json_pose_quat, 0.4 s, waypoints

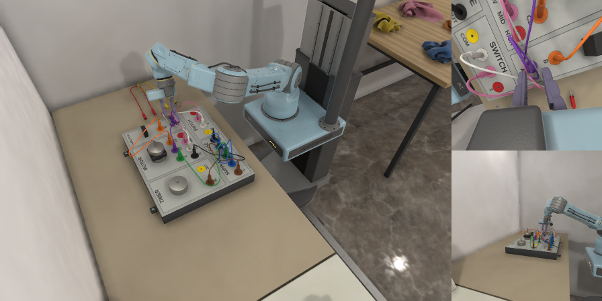R 521 -72 108, 9 46 -88, 98 -18 0, 23. Base. Camera 797 848 918, -32 -59 -74, -87 49 -2
{"arm": {"position": [0.521, -0.072, 0.108], "rotation": [0.154, -0.746, -0.621, -0.186], "gripper": 0.023}, "base": [0.000, 0.000, 0.000]}

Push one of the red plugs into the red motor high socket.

{"arm": {"position": [0.520, -0.090, 0.144], "rotation": [0.126, -0.612, -0.774, -0.099], "gripper": 0.024}}
